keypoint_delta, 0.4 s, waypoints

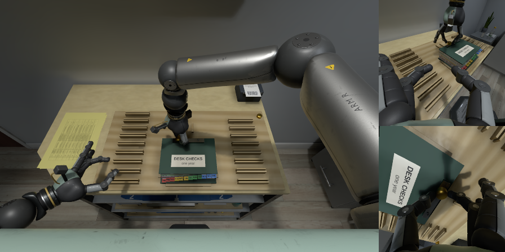R -42 611 370, 0 100 1, -55 -1 84, 23, tips 0 -22 145, 23 79 145, 0 19 146, -23 81 144. L -260 549 222, 69 30 66, 69 0 -72, 38, tips 0 29 144, 23 -101 130, 0 -27 147, -23 -102 129. Base. Head 0 55. Camera 722, 0 82 57, 100 0 0

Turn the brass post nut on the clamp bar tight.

R498500499524500530476500467t500498500i500500500m500501500r500500500 L500500500497500503503500496t500500500i500498499m500500500r500500500 B500500500
